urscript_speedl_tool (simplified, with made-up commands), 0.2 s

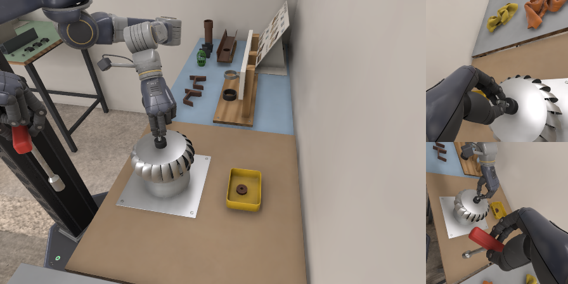R -328 280 327, 0 100 0, 83 0 55, 16, tips 16 29 124, 25 61 125, 5 61 126, -10 43 56, -22 41 51. L -152 453 525, 0 100 0, -36 0 93, 3, tips 15 -37 124, 24 -55 125, 5 -54 125, -10 -43 56, -22 -41 51. Base. Camera 665, 0 69 72, 100 0 0

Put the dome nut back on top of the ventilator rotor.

right: speedl(in_tool([0.000, 0.000, 0.000, 0.00, 0.00, 0.00]), a=5)
right: rq_move(251)
right: set_thumb([0.000, 0.000, 0.000])
right: set_index([0.000, 0.000, 0.000])
right: set_middle([0.000, 0.000, 0.000])
right: set_ring([0.000, 0.000, 0.000])
right: set_little([0.000, 0.000, 0.000])
left: speedl(in_tool([-0.004, 0.000, 0.008, 0.00, 0.00, 0.00]), a=5)
left: rq_move(255)
left: set_thumb([0.000, 0.000, 0.000])
left: set_index([0.000, 0.000, 0.000])
left: set_middle([0.000, 0.000, 0.000])
left: set_ring([0.000, 0.000, 0.000])
left: set_little([0.000, 0.000, 0.000])
set_base([0.000, 0.000, 0.00])
